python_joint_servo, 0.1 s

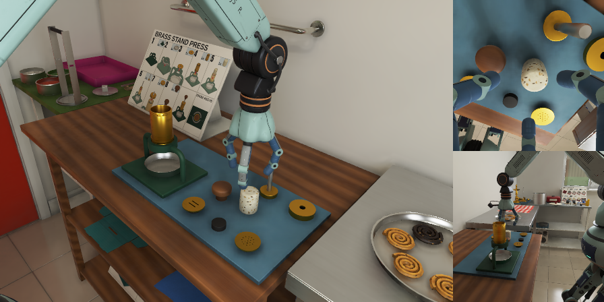R joints 18 33 94 4 46 86, 492 -167 914, 0 1 -100, -29 -96 -1, 72, tips 0 -44 146, 38 22 146, -38 22 147. Torso joints 278. Base. Camera -71 -401 1312, 77 40 -50, 48 -88 4
arm.servo_j([0.322, 0.583, 1.642, 0.073, 0.797, 1.492])
arm.gripper.move(0.072)
arm.move_thumb(0.000, -0.044, 0.146)
arm.move_index(0.038, 0.022, 0.146)
arm.move_middle(-0.038, 0.022, 0.147)
torso.move(0.278)
base.move(0.000, 0.000, 0.000)

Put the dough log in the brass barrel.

arm.servo_j([0.334, 0.607, 1.642, 0.069, 0.767, 1.474])
arm.gripper.move(0.073)
arm.move_middle(-0.038, 0.023, 0.147)
